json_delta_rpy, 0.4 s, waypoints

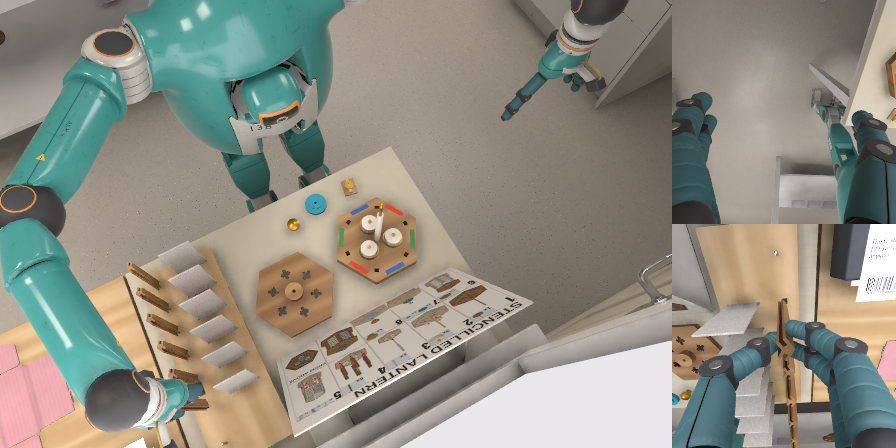R 585 -391 1031, 0 0 -100, -3 -100 0, 1, tips 0 -10 145, 12 9 146, -12 8 146. L 416 432 1107, 0 0 -100, 0 -100 0, 126, tips 0 75 145, 12 -74 147, -12 -74 147. Base. Camera 733 -149 1885, -33 15 -93, 47 88 -3

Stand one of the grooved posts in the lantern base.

{"right": {"position": {"x": -11.5, "y": 23.0, "z": 124.8}, "rotation": {"roll": -0.5, "pitch": 0.3, "yaw": -20.4}, "grip": 0.00, "thumb": {"thumb_x": 0.0, "thumb_y": 15.5, "thumb_z": -7.6}, "index": {"index_x": 0.0, "index_y": -11.7, "index_z": -4.8}, "middle": {"middle_x": 0.0, "middle_y": -12.8, "middle_z": -5.7}}, "left": {"position": {"x": 0.1, "y": 0.1, "z": -0.2}}, "base": {"forward": -0.2, "left": 0.1, "turn_left": 0.0}}
